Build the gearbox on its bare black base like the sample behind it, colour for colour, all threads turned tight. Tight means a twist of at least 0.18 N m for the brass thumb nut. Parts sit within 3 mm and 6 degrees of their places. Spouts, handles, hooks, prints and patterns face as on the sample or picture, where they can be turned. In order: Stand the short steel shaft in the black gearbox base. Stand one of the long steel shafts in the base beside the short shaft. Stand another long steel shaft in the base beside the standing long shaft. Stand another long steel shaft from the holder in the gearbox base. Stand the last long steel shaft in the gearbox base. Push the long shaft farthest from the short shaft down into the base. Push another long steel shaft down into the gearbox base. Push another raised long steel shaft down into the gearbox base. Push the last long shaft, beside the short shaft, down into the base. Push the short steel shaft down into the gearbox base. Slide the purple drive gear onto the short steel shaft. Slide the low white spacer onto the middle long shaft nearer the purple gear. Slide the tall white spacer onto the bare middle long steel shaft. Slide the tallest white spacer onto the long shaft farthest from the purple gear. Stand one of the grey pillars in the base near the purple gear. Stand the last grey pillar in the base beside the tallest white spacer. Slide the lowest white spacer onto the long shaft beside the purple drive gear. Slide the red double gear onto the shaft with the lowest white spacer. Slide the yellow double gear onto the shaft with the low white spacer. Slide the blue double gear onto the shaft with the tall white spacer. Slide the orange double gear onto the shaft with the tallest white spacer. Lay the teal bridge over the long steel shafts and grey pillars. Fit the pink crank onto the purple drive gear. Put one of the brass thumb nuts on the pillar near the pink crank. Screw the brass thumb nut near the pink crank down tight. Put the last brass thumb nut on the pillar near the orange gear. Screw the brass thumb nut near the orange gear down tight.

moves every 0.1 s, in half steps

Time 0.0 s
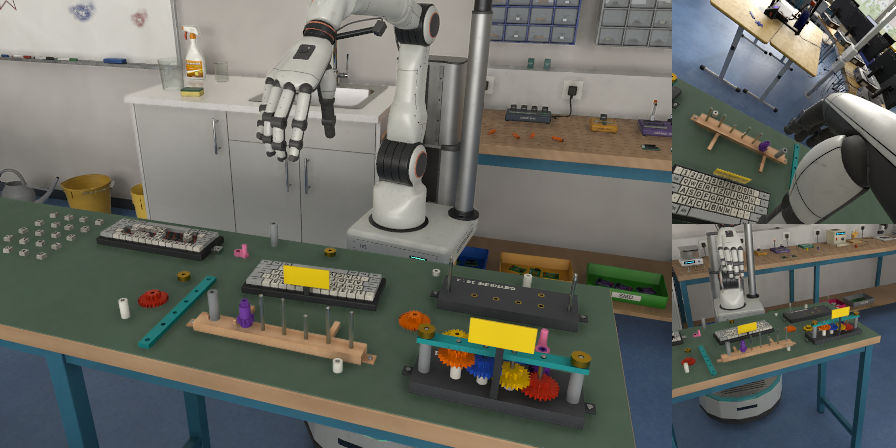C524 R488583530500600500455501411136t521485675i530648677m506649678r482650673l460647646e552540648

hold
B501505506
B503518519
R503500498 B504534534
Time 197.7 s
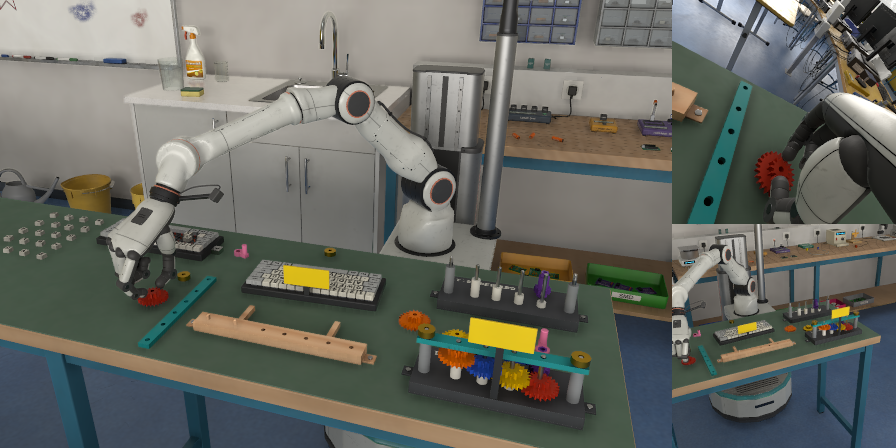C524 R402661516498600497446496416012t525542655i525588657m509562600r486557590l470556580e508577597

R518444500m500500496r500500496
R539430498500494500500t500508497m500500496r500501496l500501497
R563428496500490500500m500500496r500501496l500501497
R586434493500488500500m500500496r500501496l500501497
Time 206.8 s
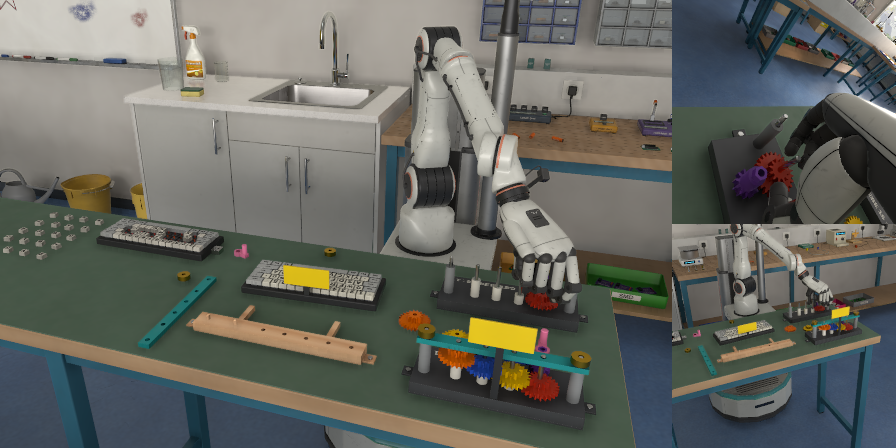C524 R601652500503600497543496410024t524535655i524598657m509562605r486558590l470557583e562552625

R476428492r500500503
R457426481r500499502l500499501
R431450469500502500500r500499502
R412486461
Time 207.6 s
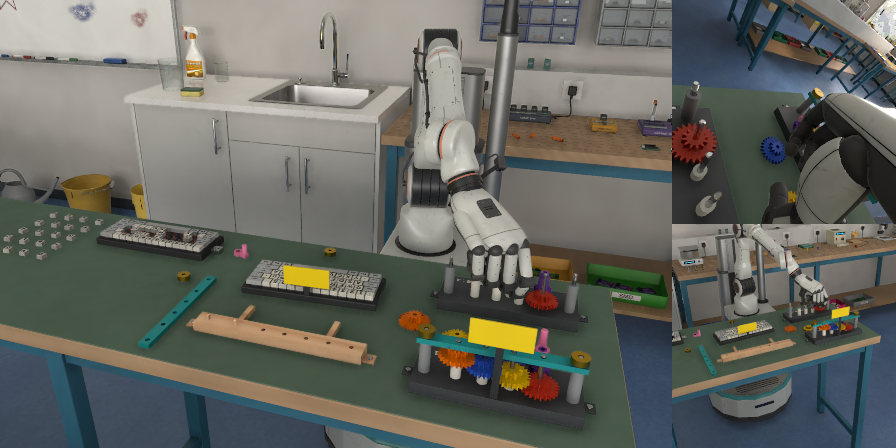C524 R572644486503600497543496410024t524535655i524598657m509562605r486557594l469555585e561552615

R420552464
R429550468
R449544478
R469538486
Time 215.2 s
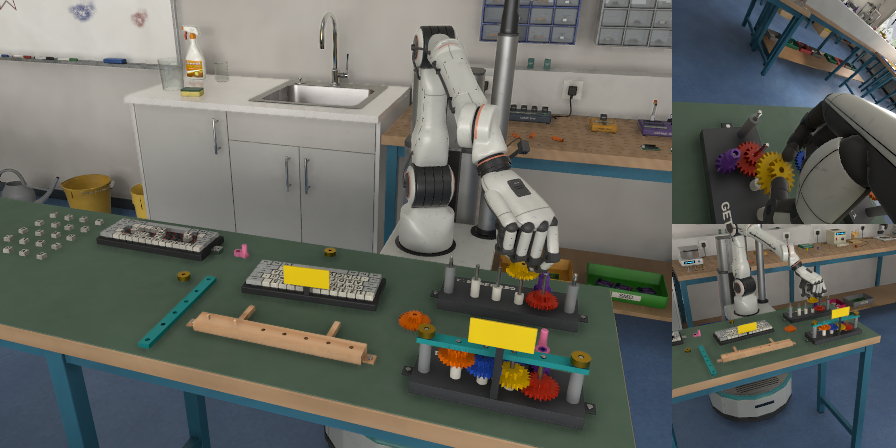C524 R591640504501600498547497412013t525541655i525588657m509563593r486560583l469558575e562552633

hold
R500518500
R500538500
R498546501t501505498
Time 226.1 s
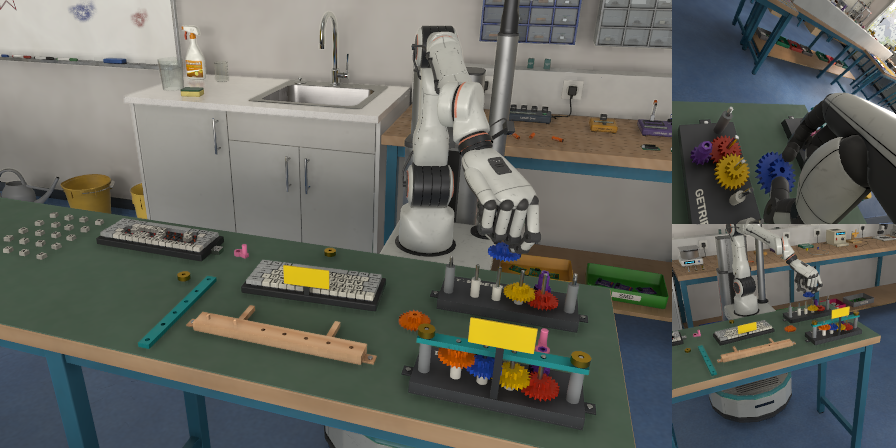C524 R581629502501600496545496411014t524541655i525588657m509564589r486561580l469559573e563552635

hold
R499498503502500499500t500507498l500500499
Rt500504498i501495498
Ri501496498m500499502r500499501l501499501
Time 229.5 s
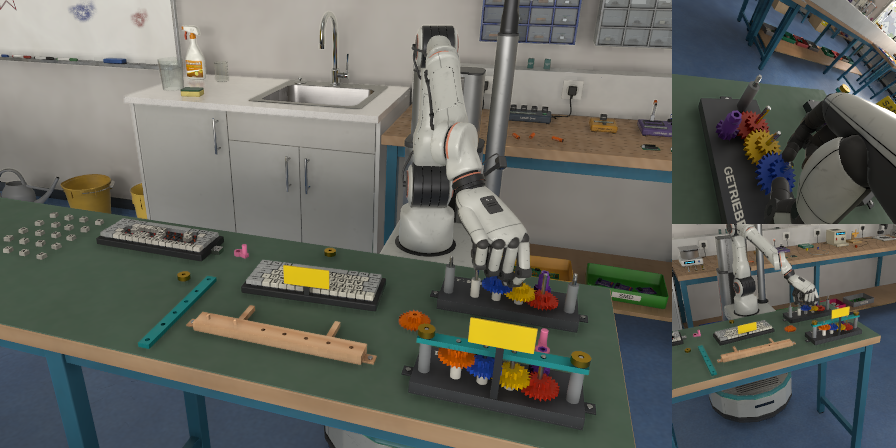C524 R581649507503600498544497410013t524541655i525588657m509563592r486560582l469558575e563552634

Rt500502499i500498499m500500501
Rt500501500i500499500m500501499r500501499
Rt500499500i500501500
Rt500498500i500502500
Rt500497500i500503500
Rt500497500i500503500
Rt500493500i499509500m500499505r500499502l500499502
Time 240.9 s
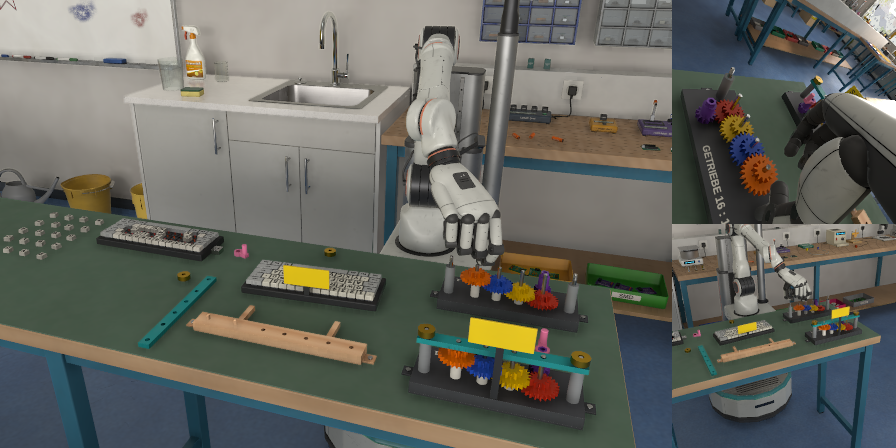C524 R565637511502600497537497407022t524536655i524597657m508561605r486558593l470556585e566553641

R422470501500534500500r500499501
R418486501500536500500
R417496499501538502500
R417500499499538503500
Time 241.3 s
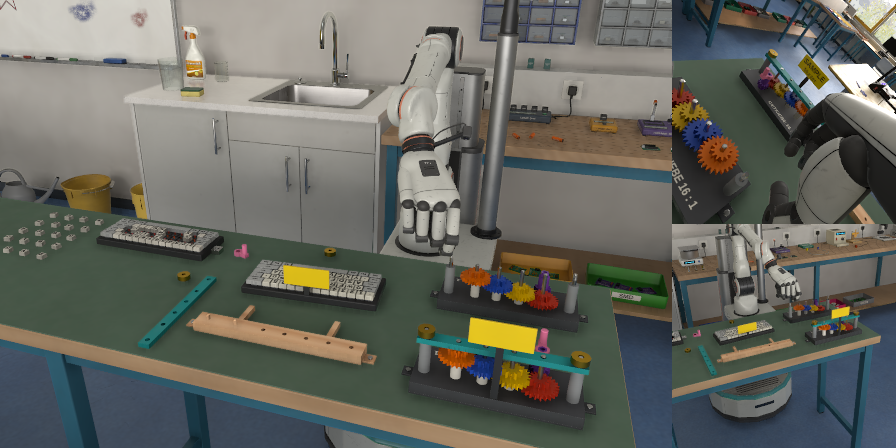C524 R548633510502600497510496401022t524536655i524597657m508561605r486557594l470556585e568554643

R420504500499536503500
R416508501499536503500
R415508500501538502500
R418508501502538504500
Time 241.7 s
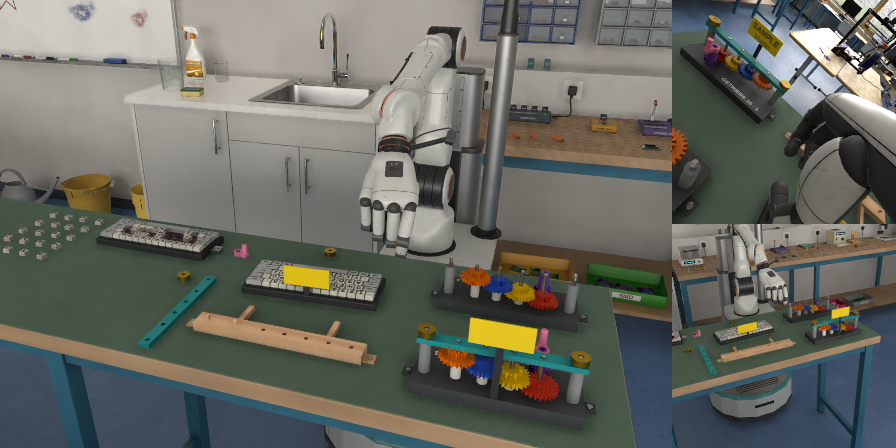C524 R530634510502600496483496402022t523536655i524597657m508561605r486557594l470556585e569553641

R417508499500536504500
R419508498499536503500
R417506499499538503500
R418508501500538504500
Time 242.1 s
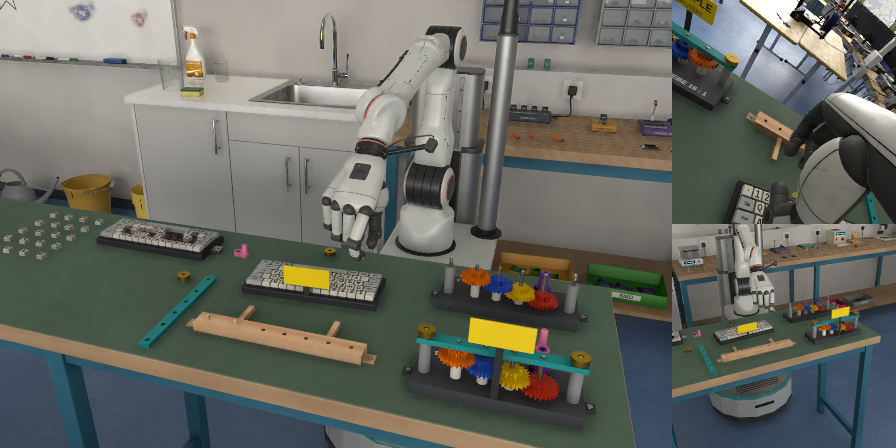C524 R512635510500600496456496410022t523536655i524597657m508561605r486557594l470556585e568553636

R418508501502536504500
R419508498502536504500
R417508499500538504500
R420508500499538503500
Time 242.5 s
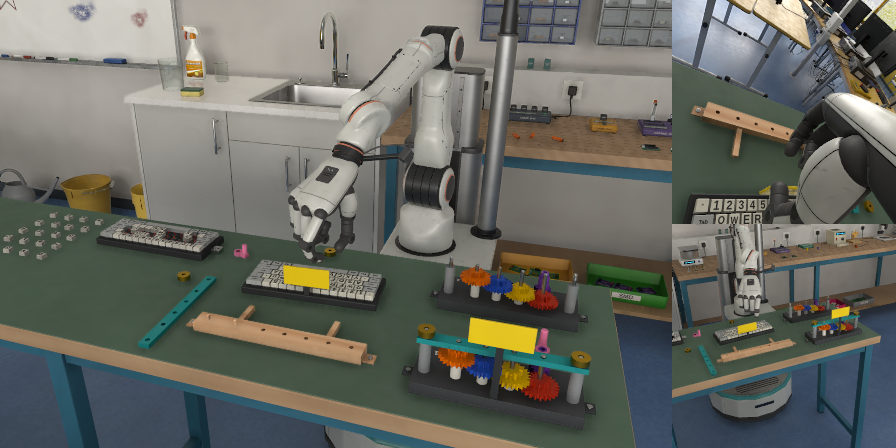C524 R496637509499600496436496423022t523536655i524597657m508561605r486557594l470556585e564552628

R418508501499538503500
R417508499502536504500
R419506498502536504500
R417508499502538504500
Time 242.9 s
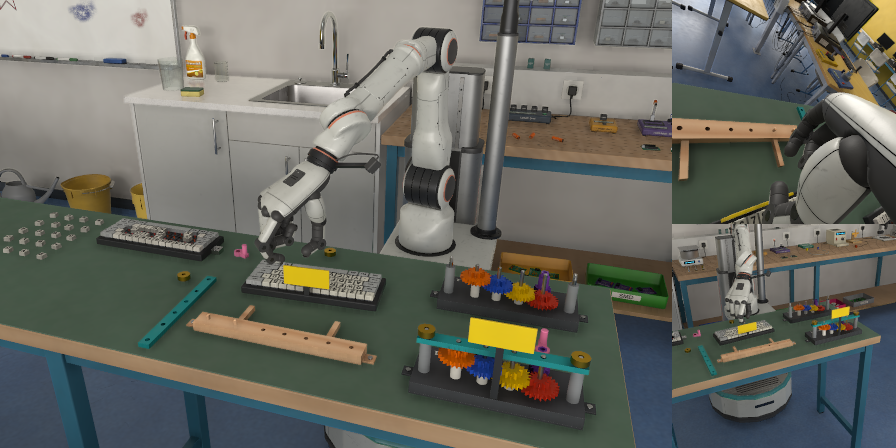C524 R476638509497600497415496447022t523536655i524597657m508561605r486557594l470556585e558552618

R418508501502538504500
R421508499499536503500
R419508498499536503500
R420510500502536504500
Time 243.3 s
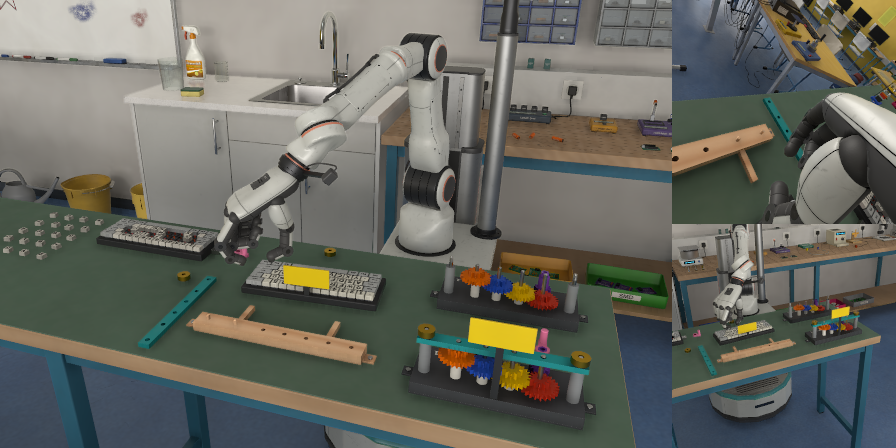C524 R458640509496600498404496473022t523536655i524597657m508561605r486557594l470556585e550555607

R420512500502536504500
R420516500501536502500
R419520498501538502500
R420526497502536504500
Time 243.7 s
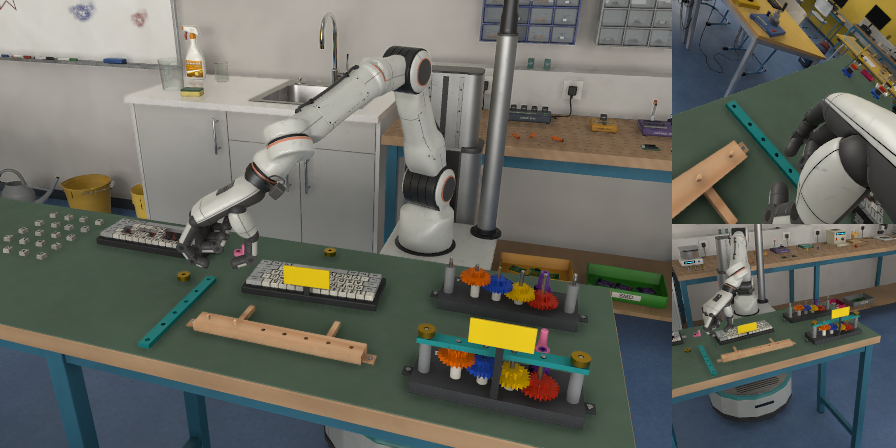C524 R440643508496600499400496500022t523536655i524597657m508561605r486557594l470556585e538561595

R420534497502536504500
R424546500501534502500
R437558500501528502500
R455560500501520502500
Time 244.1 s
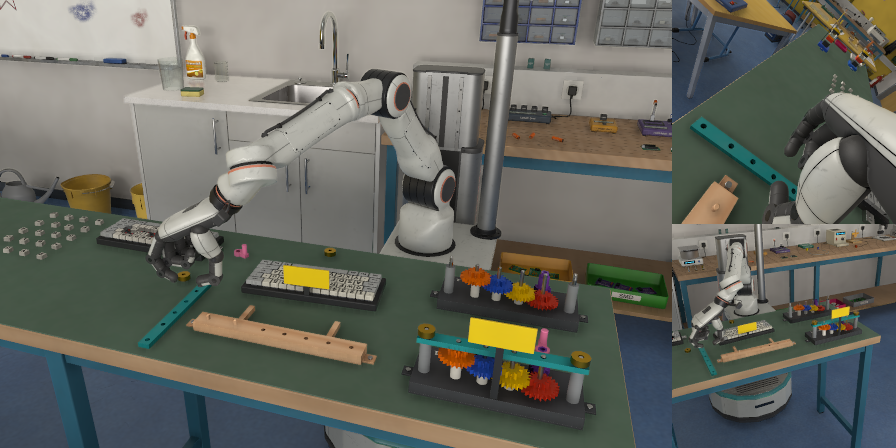C524 R424653508496600501403495525022t523536655i524597657m508561605r486557594l470556585e526572582

R475554499501512502500
R491536500
R500516500499500503500
hold
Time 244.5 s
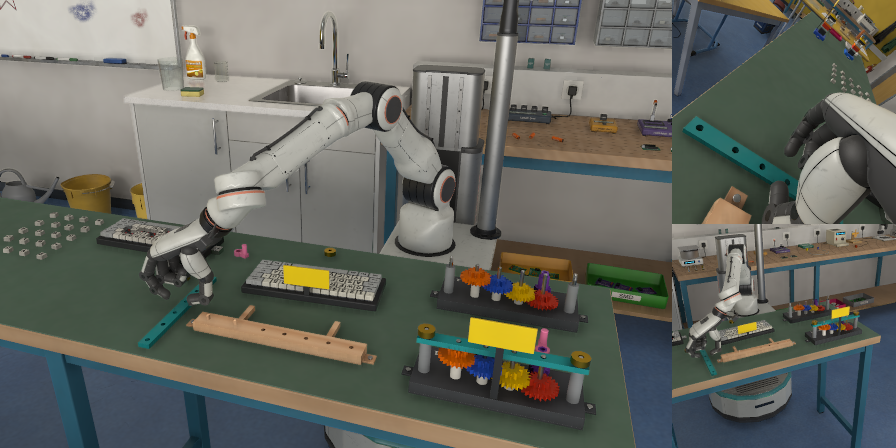C524 R420661508495600502405495531022t523536655i524597657m508561605r486557594l470556585e522576579

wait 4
R503498501
hold
hold
R503498501
hold
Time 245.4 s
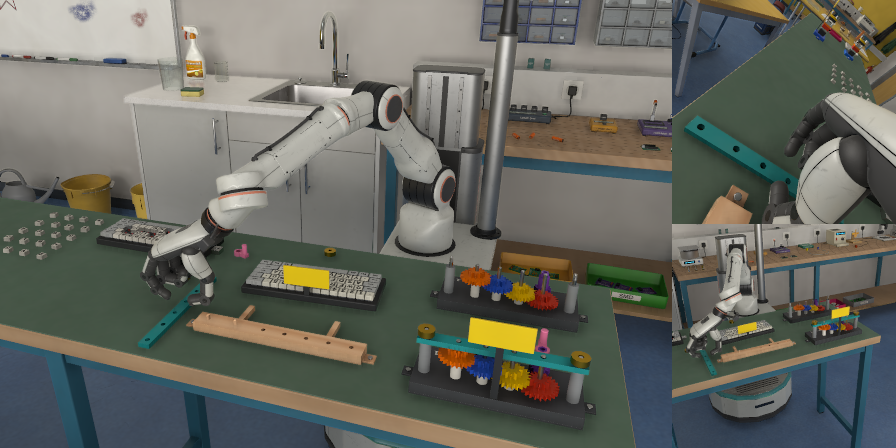C524 R420661508495600502405494530022t523536655i524597657m508561605r486557594l470556585e523576579

R503500501t501503500i500497500
R502518504i500498499
R502536504t500504499i500496499m501500497r500500497l500500497
R501530502t500499500i500499500m501500500r499500500l500499500
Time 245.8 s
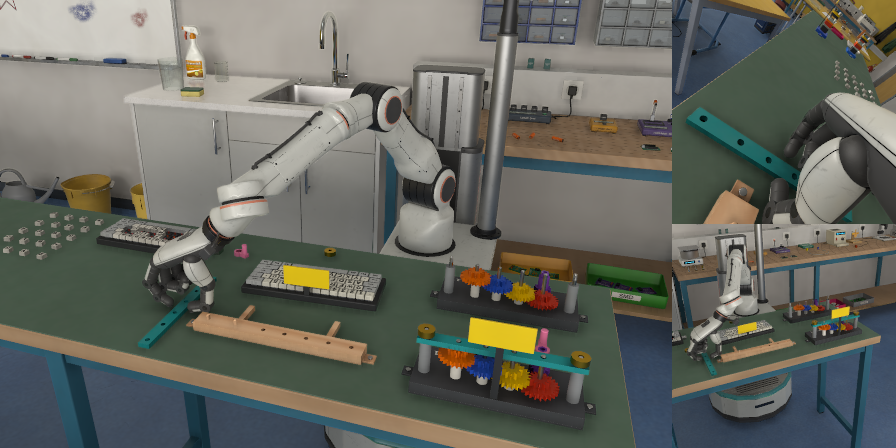C524 R421667508495600502405495530017t524539654i524594656m509561604r486557592l470556583e522577578

Rt500501499i501497499m500500499r500500499l500500499
Rt501504499i501495498m500500496r500501497l500501497
Rt501505499i501494498r500500496l501501496
Rt500501501i499500501m500500503r500500502l501500502
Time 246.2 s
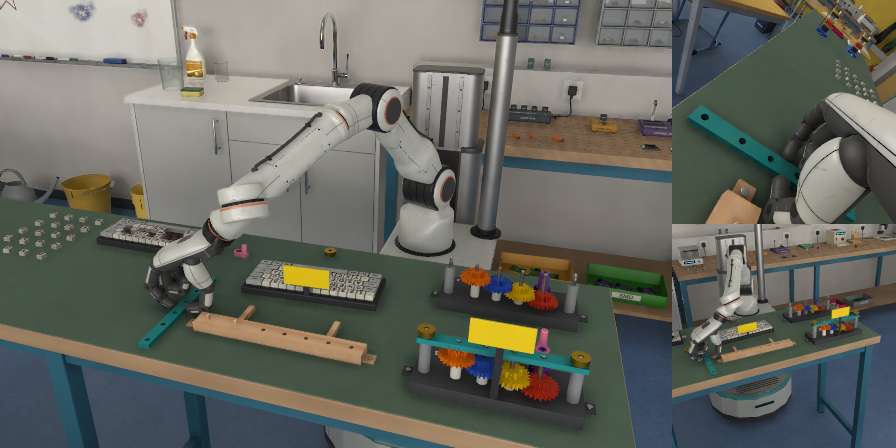C524 R420667508495600502405494530011t525543653i525589654m509561600r486557589l470556581e522577578

R501498502500498500500t500502502i500498502r500500504
Ri500497502
Rt500503501l500500501
R499500503t500504500i501495500
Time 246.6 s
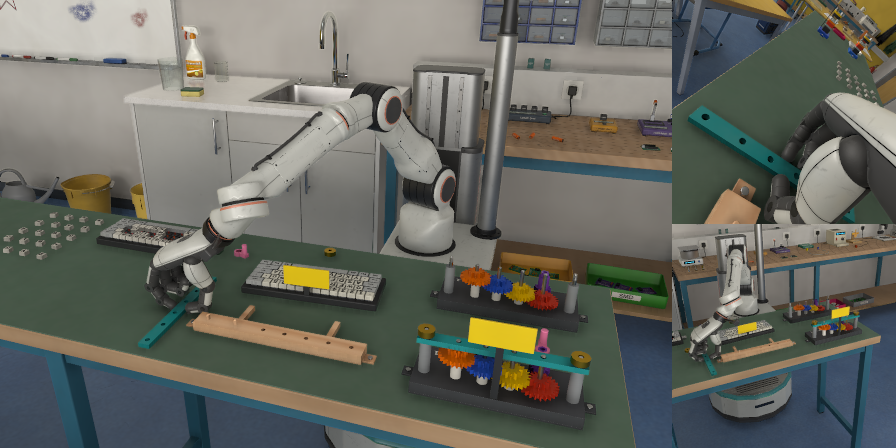C524 R420667508495600502405495529008t525544655i525587657m509561605r486557594l470556584e522577578

Rt500504500i500498500
Rt500501499i500497498
Rt501507497i501493496m500500497r500500497l500500497
R501500502t501512495i502488494m500499495r500500496l501500496
Rt501513495i502487494r500500496l501501496
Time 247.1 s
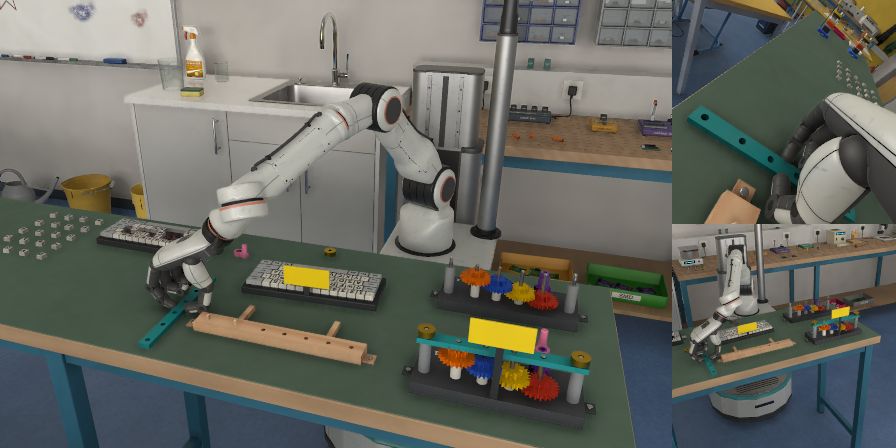C524 R420667508495600502405495529006t525546654i525585656m509561602r486557591l470556582e522577578

Rt501514494i502487494m500500495r500500496l501501496
Rm500500495r500500496
Rm500500496r500501496l501501497
R501498502m500500496r500501496l500501497
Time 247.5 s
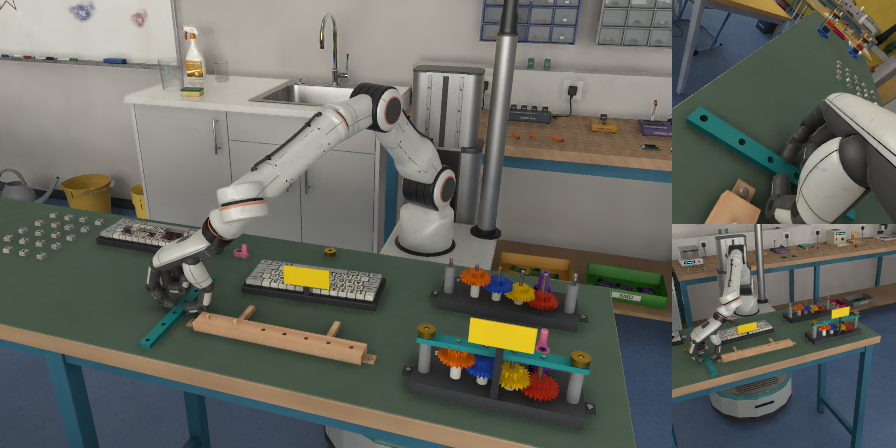C524 R420667508495600502405495530006t524546654i525585656m509561596r486557586l470557578e522577578

R501490502m500500496r500501496l500501497
R503478501
R507458501t502514494m500501497r499501497l500501497
R516444501500496500500
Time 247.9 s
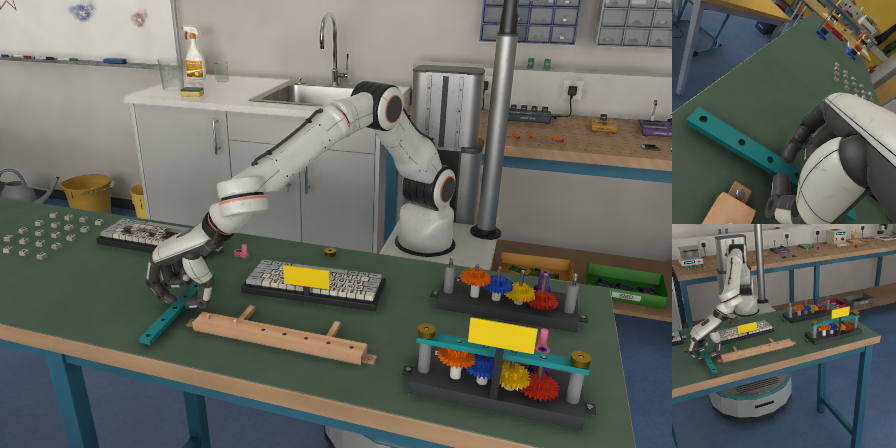C524 R421662508495600502405495530006t524546654i525585656m509561592r486558582l469558574e523576579

R537432502500490500500
R559426502500484500500m500502498r500502499l500501499
R579430501501480502500
R594442500500476500500
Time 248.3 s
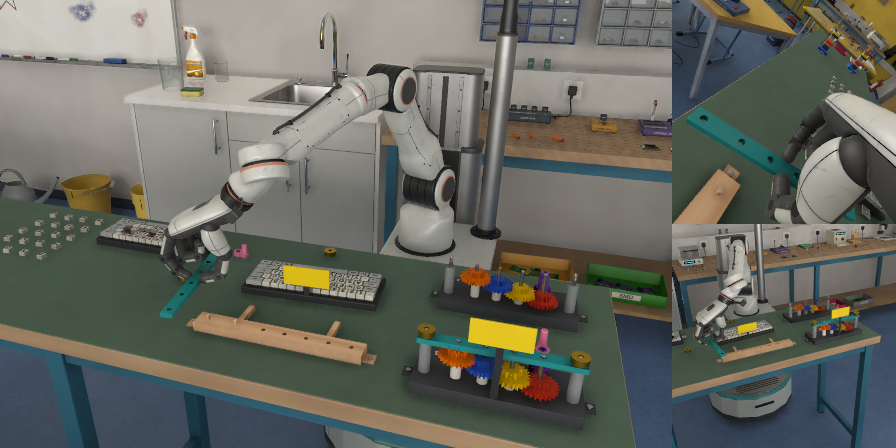C524 R430649508494600501402494521007t524546654i525585656m509563589r486560580l469560572e532566587

R603456500499474498500
R606466501501472497500
R606476501502472499500
R607480500501472497500
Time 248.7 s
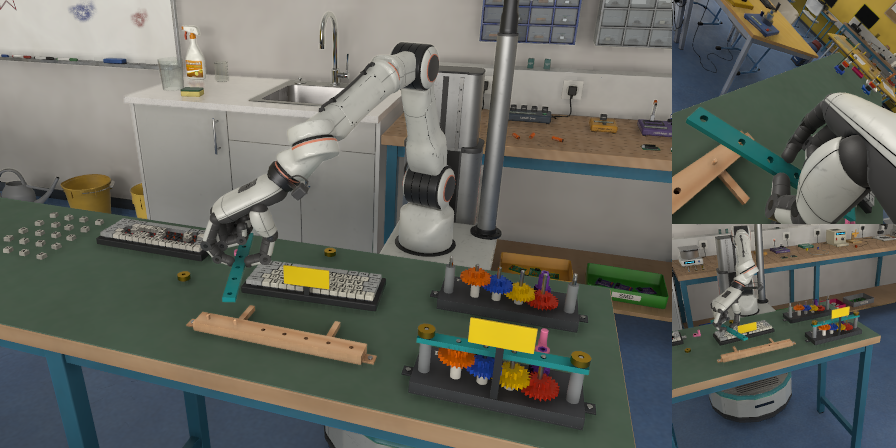C524 R455640507493600500400493498007t524546654i525585656m509564589r486560580l469560572e546557600

R610484501501470497500
R608486502499472498500
R610488501499472498500
R612488500501470497500
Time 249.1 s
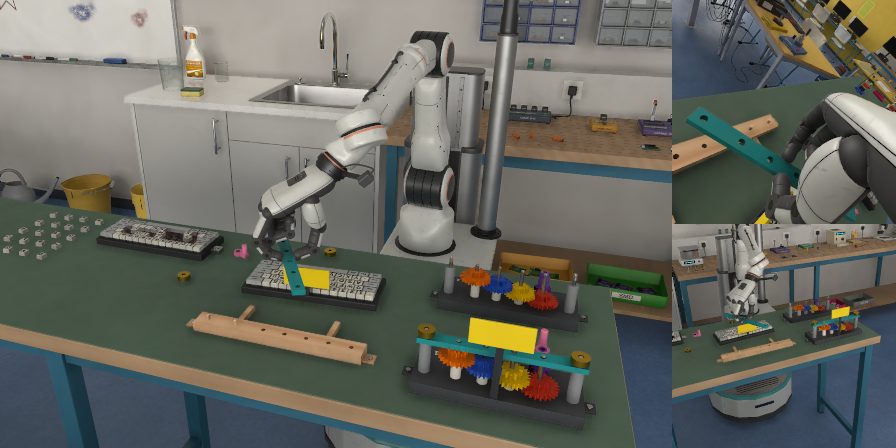C524 R479637507492600498403492477007t524546654i525585656m509564589r486560580l469560572e557553614

R611490499500470496500
R609490500500470496500
R607490500501470497500
R609488500501470497500
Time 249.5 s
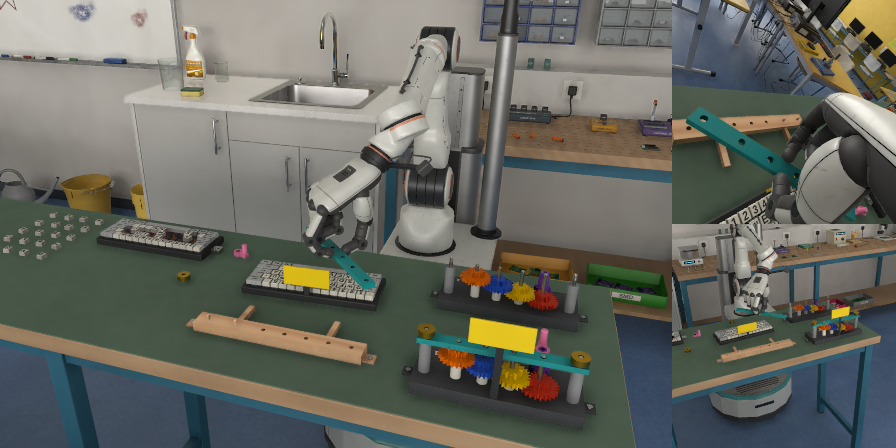C524 R503635507493600497411493455007t524546654i525585656m509564589r486560580l469560572e563552626

R611488499500472496500
R606488499500472496500
R608488498500470496500
R611490499500470496500
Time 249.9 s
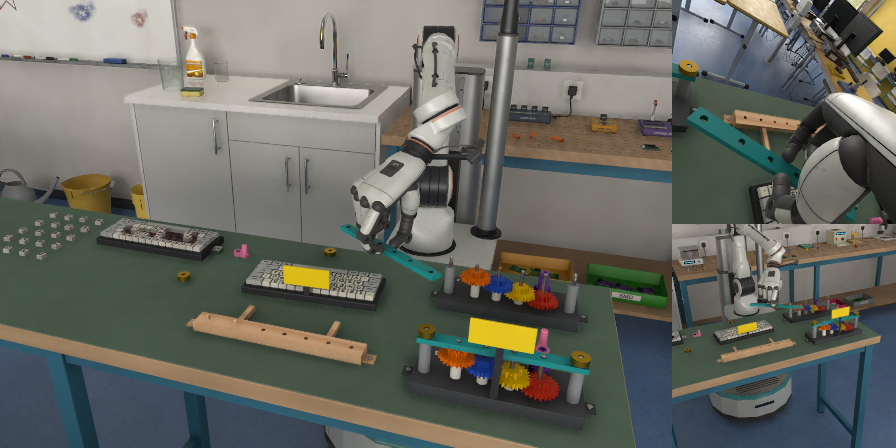C524 R527632507494600496423493437007t524546654i525585656m509564589r486560580l469560572e564553636

R611490499501470497500
R609488500501470497500
R608488498500470496500
R608488498500470496500
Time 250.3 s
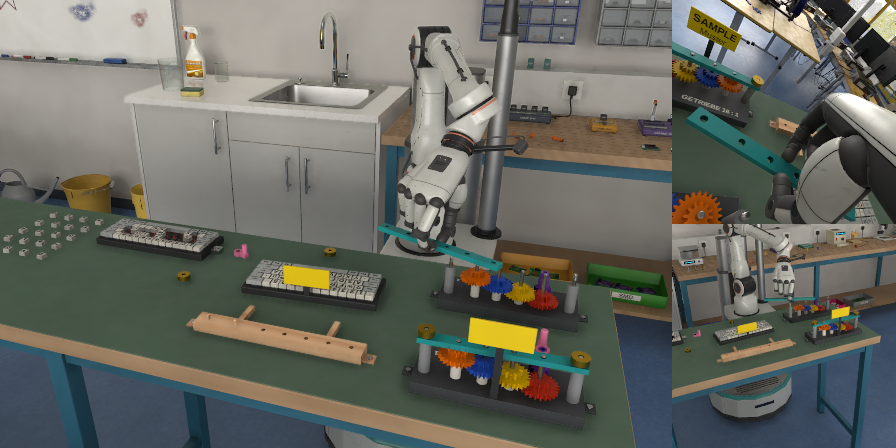C524 R551630507495600495438493422007t524546654i525585656m509564589r486560580l469560572e561553642

R610490497503470496500
R608488498503470496500
R602490499500472496500
R591494499500474496500
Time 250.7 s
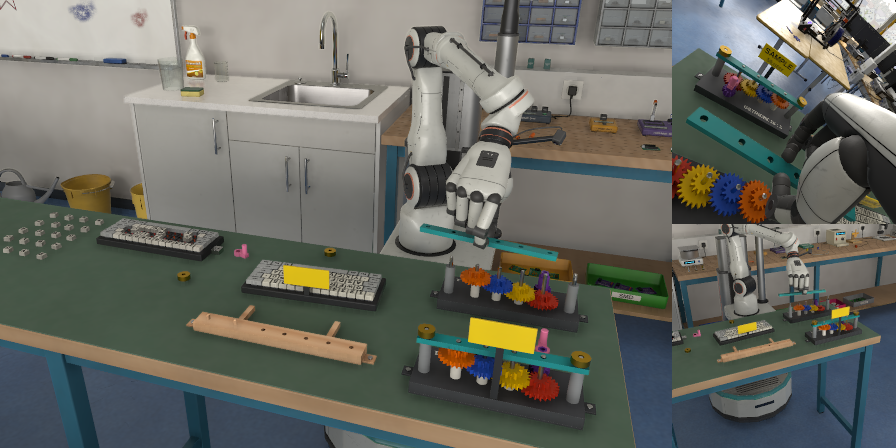C524 R574628507496600495457493410007t524546654i525585656m509564589r486560580l469560572e558553641

R571506499500480496500
R547512497500488496500
R524510499
R506502499501498497500
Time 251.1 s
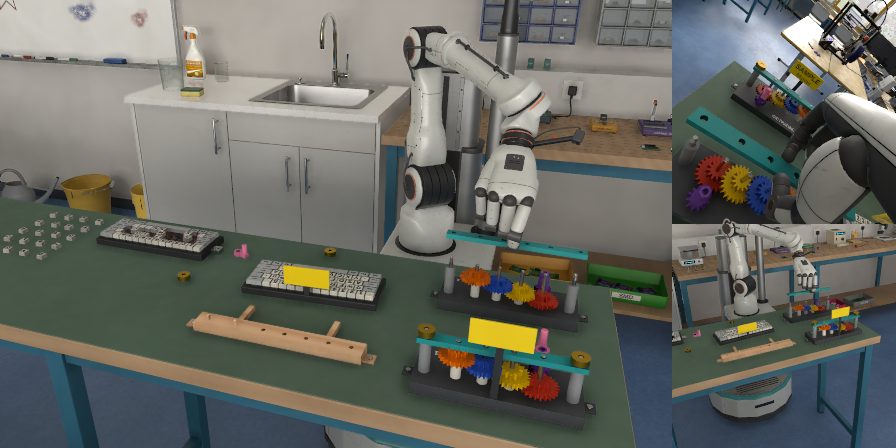C524 R586630507497600494466494406007t524546654i525585656m509564589r486560580l469560572e557553639

hold
hold
R498500501499500498500
hold
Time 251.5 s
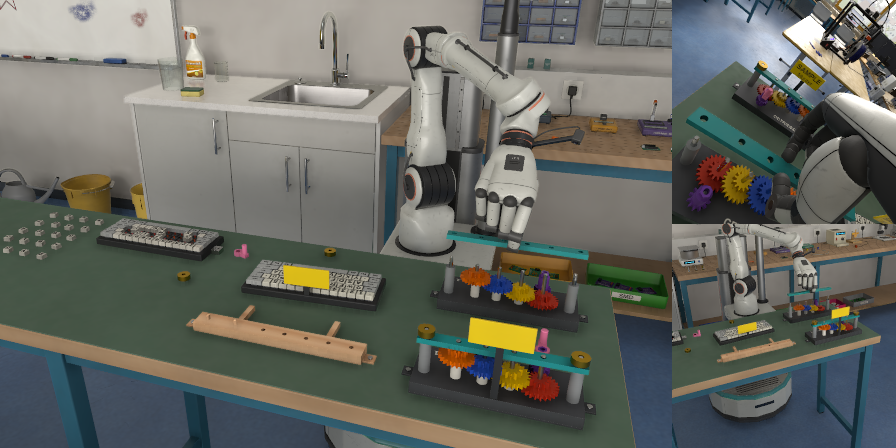C524 R586630506498600495466494406007t524546654i525585656m509564589r486560580l469560572e557553639

R498510501
R497528499503498496500
R497540499504498496500
R497536499
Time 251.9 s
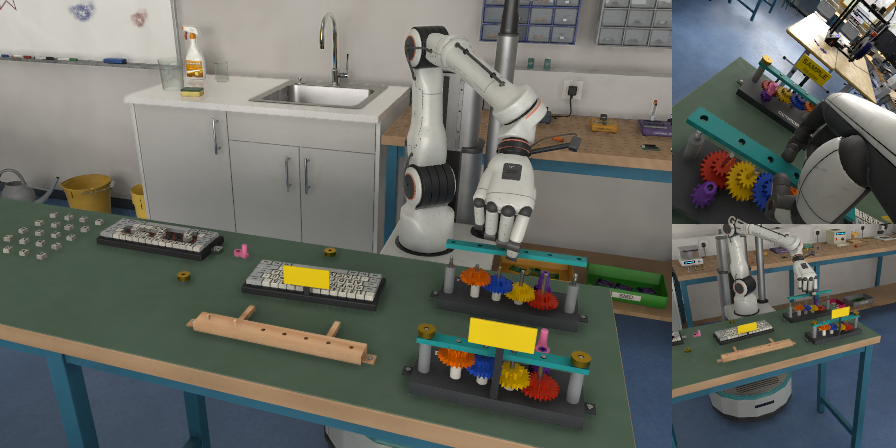C524 R586635506500600497467497406007t524546654i525585656m509564589r486560580l469560572e558553638

R498524501502500499500
R498508501
hold
hold
hold
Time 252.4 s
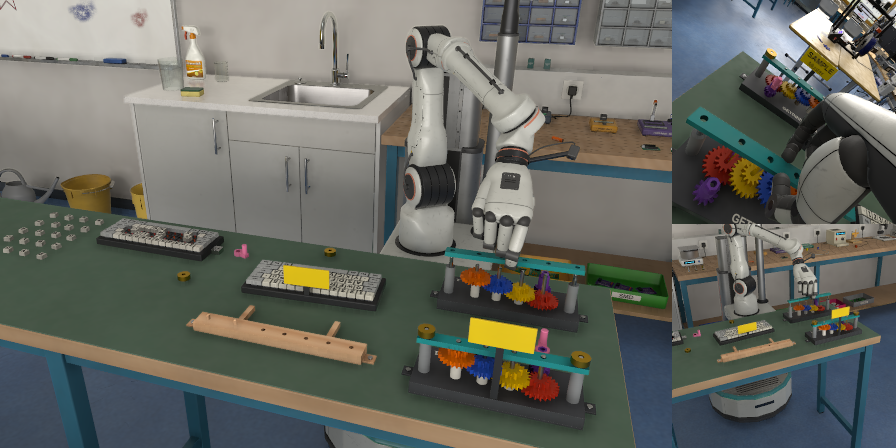C524 R586639506500600497467498406007t524546654i525585656m509564589r486560580l469560572e558553637

hold
hold
R496498502
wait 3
R498500501
R500502500502500499500
